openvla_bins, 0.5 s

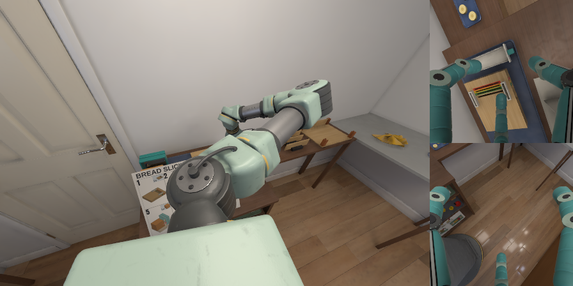R 414 276 136, 38 10 92, 67 66 -34, 142, tips 0 -82 147, 71 41 147, -71 41 147. L 124 22 772, 28 55 79, 44 65 -61, 69, tips 0 49 147, 34 -20 147, -34 -20 147. Base. Head 80 40. Camera 709, 0 -76 -65

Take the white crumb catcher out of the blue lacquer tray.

128 128 128 128 128 128 255 128 128 128 128 128 128 128 128 128 149 180 181 91 110 173 65 128 111 128 123 131 128 133 131 128 128 128 128 128 128
